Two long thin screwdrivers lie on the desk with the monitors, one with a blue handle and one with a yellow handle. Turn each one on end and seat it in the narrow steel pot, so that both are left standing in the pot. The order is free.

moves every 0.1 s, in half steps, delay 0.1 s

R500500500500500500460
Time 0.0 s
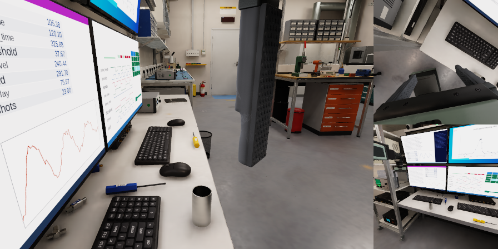C516 R526516276501600500425501566110e550449284

R491500511500502500460
R477500527500504502460
R460500552500508504460
R443500576500512504477
R431500592499514506500
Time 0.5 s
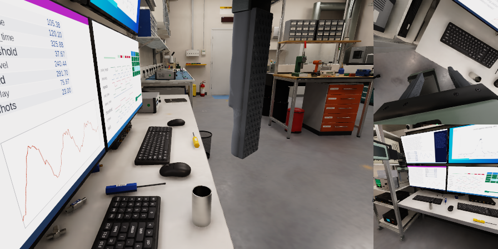C516 R520516284499600499428500570070e546449289

R428500598497516508500
R432498601497516510500
R431498603497516510500
R431498605497516512500
R431496605496516514500
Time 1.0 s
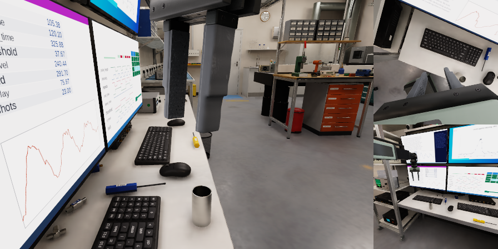C516 R502515311492600496439498579049e533449312

R433494605496516514500
R431494605494516515500
R431492605492516517500
R433488605492516519500
R435486605492516519500
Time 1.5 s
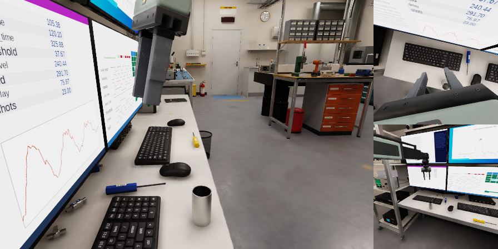C516 R483514339478597492452496588049e523449338

R435484605491516521500
R435482605489516521500
R437478607489516523500
R441476610489516523500
R445474608489518523500
